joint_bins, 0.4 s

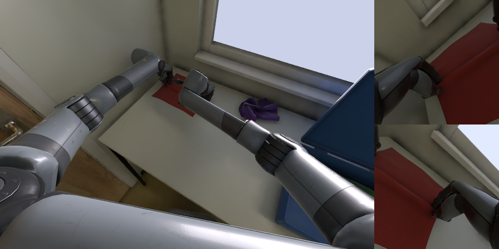R joints 52 5 -58 60 10 -79 86, 662 34 817, 0 2 -100, 92 -40 -1, 5, tips 16 35 125, 24 56 125, 6 56 125, -13 51 121. L joints 50 34 -44 55 61 -47 -5, 748 232 817, 0 0 -100, -91 42 0, 7, tips 17 -33 124, 25 -59 125, 6 -55 125, -13 -55 121. Torso joints 654. Base. Head 10 56. Camera 117 12 1396, 55 10 -83, 17 -99 0

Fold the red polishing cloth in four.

128 128 128 129 128 127 128 0 128 126 128 128 125 128 128 123 128 128 127 128 128 129 128 129 128 128 129 0 128 128 128 127 133 128 128 132 128 128 132 128 128 128 128 128 128 128
